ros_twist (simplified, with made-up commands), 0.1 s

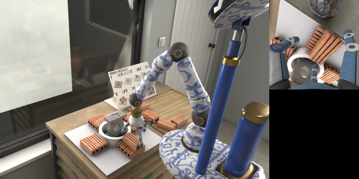R 359 135 115, 0 -15 -99, 0 99 -15, 139, tips 0 -54 147, 78 45 144, -77 44 144. Base. Camera -384 961 984, 62 -64 -46, -69 -72 7

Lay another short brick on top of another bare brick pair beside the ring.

twist: {linear: {x: 0.011, y: -0.180, z: 0.075}, angular: {x: -0.12, y: 0.00, z: 0.08}}
gripper: {position: 0.139}
thumb: {thumb_x: 0.000, thumb_y: 0.000, thumb_z: 0.000}
index: {index_x: 0.000, index_y: 0.000, index_z: 0.000}
middle: {middle_x: 0.000, middle_y: 0.000, middle_z: 0.000}
cmd_vel: {linear: {x: 0.000, y: 0.000}, angular: {z: 0.00}}
